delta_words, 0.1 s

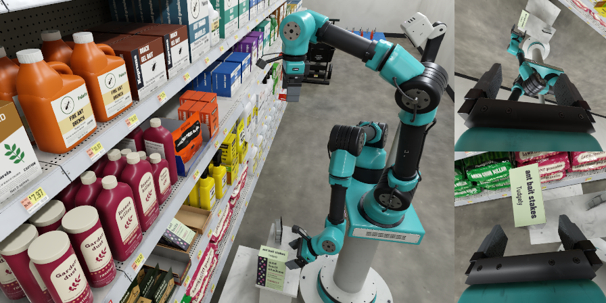R 253 1066 844, -68 70 22, 30 0 95, 94. L 195 377 927, 0 100 0, 4 0 100, 94. Camera 1212, -1 54 84, 100 1 0

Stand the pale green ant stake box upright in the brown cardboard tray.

R left 4 down 5 away 1 L right 0
